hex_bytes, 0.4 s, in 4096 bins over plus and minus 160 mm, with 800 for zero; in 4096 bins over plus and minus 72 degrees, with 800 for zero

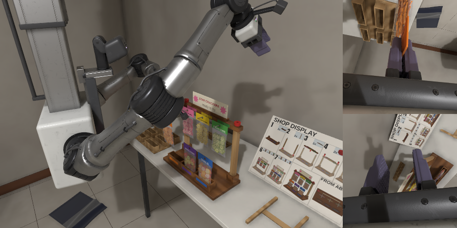R 266 141 737, 67 71 23, -23 49 -84, 38. L -46 543 1054, -15 95 29, -80 6 -60, 2. Camera 801, -2 44 90, 100 4 0

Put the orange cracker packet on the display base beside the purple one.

800800800800800800998A927A88EF7E87D0811FFC
